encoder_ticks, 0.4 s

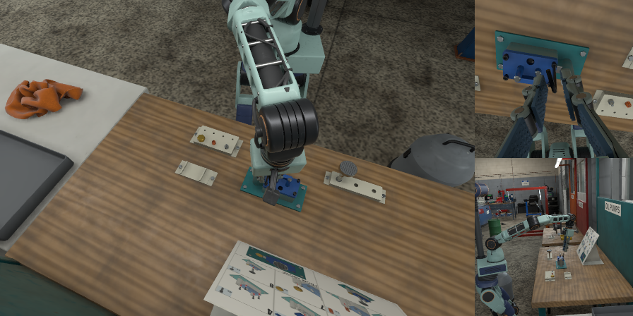R joints 29 63 61 51 -46 98 -173, 618 -66 155, -22 4 -98, 11 -99 -6, 21. Torso joints 367. Base. Camera 888 -139 681, -52 -1 -85, -4 100 1
2379,2768,2737,2632,1523,3165,83,21,367,0,0,2048

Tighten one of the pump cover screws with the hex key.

2450,2714,2754,2784,1525,3057,146,13,367,0,0,2048
